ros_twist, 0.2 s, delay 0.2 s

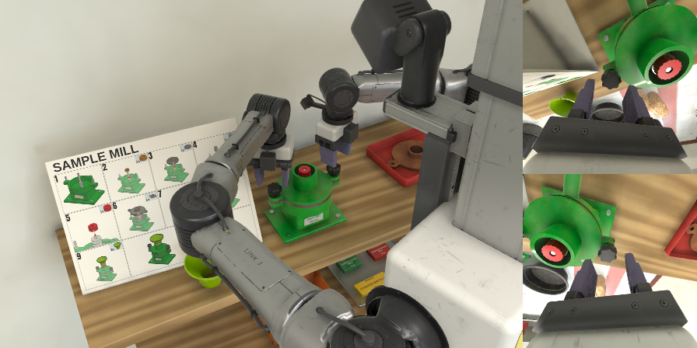R 502 -260 169, 0 0 -100, 9 -100 0, 46. L 554 -104 164, -1 -1 -100, -81 -58 2, 46. Base. Camera -194 603 1026, 57 -52 -64, -70 -72 -5

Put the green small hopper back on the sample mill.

right_twist: {linear: {x: -0.146, y: -0.155, z: 0.072}, angular: {x: 0.00, y: 0.02, z: 0.11}}
right_gripper: {position: 0.046}
left_twist: {linear: {x: -0.001, y: 0.207, z: 0.006}, angular: {x: -0.27, y: 0.29, z: 0.40}}
left_gripper: {position: 0.046}
cmd_vel: {linear: {x: 0.000, y: 0.000}, angular: {z: 0.00}}
